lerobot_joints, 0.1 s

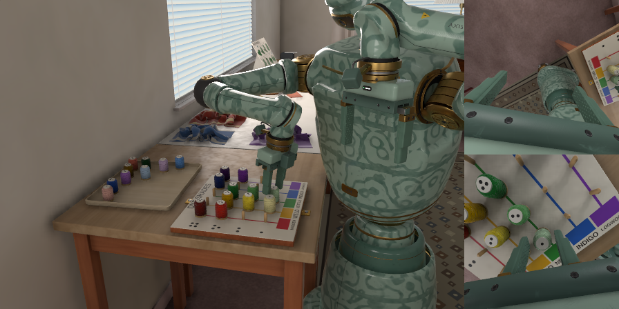R joints 100 20 -95 126 -138 119 -38, 374 -70 59, 4 -15 -99, -97 -24 0, 42. L joints 148 62 -104 123 163 -124 105, 406 271 276, 0 0 -100, 0 -100 0, 110. Torso joints 189. Base. Camera 968 746 524, -47 -81 -35, -86 51 -3
{"right_j1.pos": 100.4, "right_j2.pos": 20.4, "right_j3.pos": -94.6, "right_j4.pos": 126.2, "right_j5.pos": -138.0, "right_j6.pos": 119.3, "right_j7.pos": -38.4, "right_grip.pos": 38, "left_j1.pos": 148.4, "left_j2.pos": 62.1, "left_j3.pos": -103.6, "left_j4.pos": 122.9, "left_j5.pos": 163.3, "left_j6.pos": -124.4, "left_j7.pos": 104.7, "left_grip.pos": 100, "t1.pos": 188.8, "forward.pos": 0.0, "left.pos": 0.0, "turn_left.pos": 0.0}

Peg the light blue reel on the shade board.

{"right_j1.pos": 103.0, "right_j2.pos": 27.9, "right_j3.pos": -92.4, "right_j4.pos": 130.0, "right_j5.pos": -135.7, "right_j6.pos": 120.7, "right_j7.pos": -43.2, "right_grip.pos": 38, "left_j1.pos": 148.5, "left_j2.pos": 62.0, "left_j3.pos": -103.6, "left_j4.pos": 122.9, "left_j5.pos": 163.4, "left_j6.pos": -124.4, "left_j7.pos": 104.8, "left_grip.pos": 100, "t1.pos": 188.3, "forward.pos": 0.0, "left.pos": 0.0, "turn_left.pos": 0.0}
